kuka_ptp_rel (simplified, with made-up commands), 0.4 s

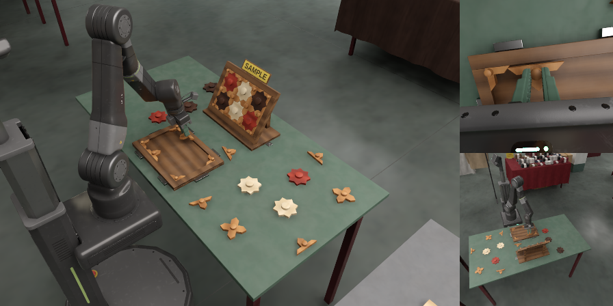R joints -33 32 115 -18 24 51, 445 140 52, 22 -1 -97, -4 -100 0, 15. Torso joints 433. Base. Camera -176 -945 1061, 46 58 -67, 79 -62 0

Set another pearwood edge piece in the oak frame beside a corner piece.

PTP_REL {A1 0.26, A2 0.21, A3 -0.09, A4 0.02, A5 -0.16, A6 -0.26}
GRIP(0.0)
